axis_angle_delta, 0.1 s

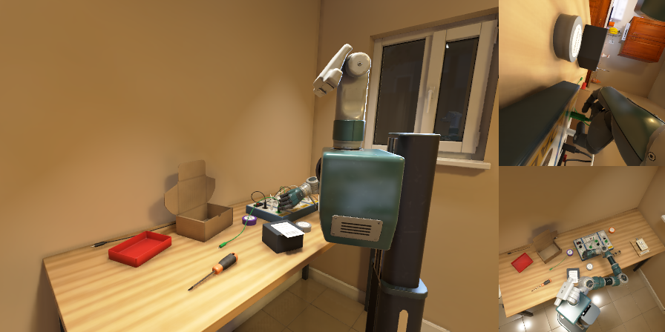R 290 -459 67, 89 5 -46, -3 100 4, 10, tips 16 29 106, 18 65 108, 7 44 65, -10 42 57, -22 41 52. Base. Camera 124 665 453, 26 -95 -16, -96 -27 2

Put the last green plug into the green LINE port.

position: -1.8 1.0 3.8; rotation: -0.53 0.85 -0.01 0.7; gripper: 1.3; thumb: 0.1 -0.2 0.0; index: -0.1 0.2 0.0; middle: 0.0 0.0 0.6; ring: 0.0 -0.2 0.4; little: 0.0 -0.1 0.4
base: 0.0 0.0 0.0
